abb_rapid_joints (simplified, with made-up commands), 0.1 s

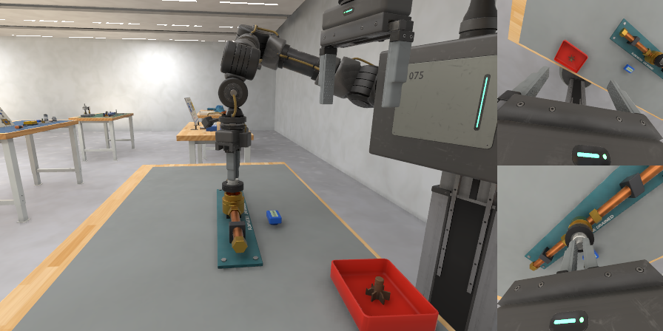R joints 116 37 -120 112 -69 14 -153, 496 -279 126, 0 0 -100, -70 -71 0, 12. L joints 156 1 -140 107 -26 51 -164, 451 80 329, 0 0 -100, 0 -100 0, 110. Torso joints 701. Base. Camera 753 389 331, -40 -88 -24, -91 41 1
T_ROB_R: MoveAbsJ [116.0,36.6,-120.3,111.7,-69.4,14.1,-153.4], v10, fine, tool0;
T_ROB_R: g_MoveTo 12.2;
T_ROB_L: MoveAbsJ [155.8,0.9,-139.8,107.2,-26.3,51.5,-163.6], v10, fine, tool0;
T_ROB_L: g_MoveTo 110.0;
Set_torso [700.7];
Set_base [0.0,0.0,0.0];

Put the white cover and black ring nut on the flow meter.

T_ROB_R: MoveAbsJ [115.4,36.6,-120.4,112.1,-69.2,13.1,-153.3], v60, fine, tool0;
T_ROB_R: g_MoveTo 6.9;
T_ROB_L: MoveAbsJ [155.9,1.0,-139.8,107.3,-26.3,51.4,-163.6], v10, fine, tool0;
Set_base [0.1,0.0,0.0];
